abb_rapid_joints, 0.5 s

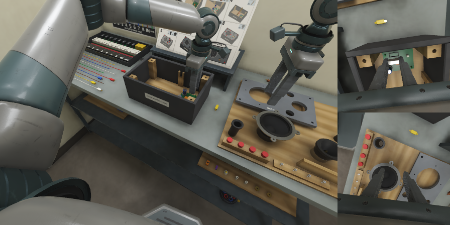R joints 109 36 -99 103 -75 89 -30, 591 -169 979, 0 0 -100, 100 9 0, 52. L joints 106 23 -110 92 104 -77 -35, 637 95 893, 0 0 -100, -99 17 0, 29. Torso joints 607. Base. Camera 129 26 1328, 60 22 -77, 34 -94 0
T_ROB_R: MoveAbsJ [109.1,35.6,-99.0,102.6,-74.5,88.9,-29.6], vmax, fine, tool0;
T_ROB_R: g_MoveTo 51.7;
T_ROB_L: MoveAbsJ [106.0,23.1,-109.6,92.3,104.4,-76.9,-34.7], vmax, fine, tool0;
T_ROB_L: g_MoveTo 28.7;
Set_torso [607.3];
Set_base [0.0,0.0,0.0];

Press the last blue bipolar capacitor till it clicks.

T_ROB_R: MoveAbsJ [109.1,35.6,-99.0,102.7,-74.5,88.8,-29.6], vmax, fine, tool0;
T_ROB_L: MoveAbsJ [102.0,22.9,-110.9,92.6,100.5,-73.7,-33.5], vmax, fine, tool0;
T_ROB_L: g_MoveTo 19.0;
Set_base [0.0,-0.1,0.0];
